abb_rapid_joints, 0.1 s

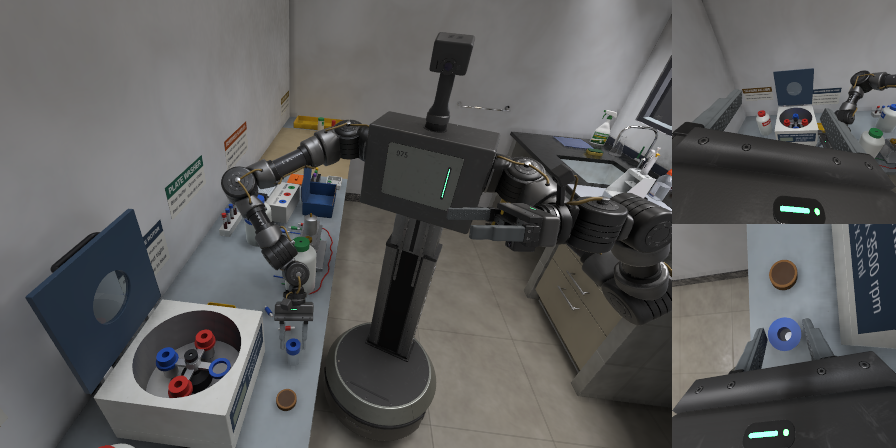R joints 71 40 -117 106 -17 -39 -77, 532 -184 82, 51 29 -81, 48 -88 -1, 51. L joints 68 46 -23 116 -56 8 -104, 548 158 644, 41 -91 -7, -87 -37 -32, 110. Torso joints 864. Base. Camera 1074 156 940, -76 -33 -56, -44 89 7
T_ROB_R: MoveAbsJ [71.3,39.6,-116.5,106.3,-17.0,-38.7,-76.8], vmax, fine, tool0;
T_ROB_R: g_MoveTo 50.6;
T_ROB_L: MoveAbsJ [68.5,46.1,-22.9,115.6,-55.7,8.2,-103.9], vmax, fine, tool0;
T_ROB_L: g_MoveTo 110.0;
Set_torso [864.4];
Set_base [0.0,0.0,0.0];

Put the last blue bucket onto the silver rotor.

T_ROB_R: MoveAbsJ [71.3,39.5,-116.5,106.2,-17.0,-38.7,-76.8], vmax, fine, tool0;
T_ROB_R: g_MoveTo 32.6;
Set_base [0.1,0.0,0.0];
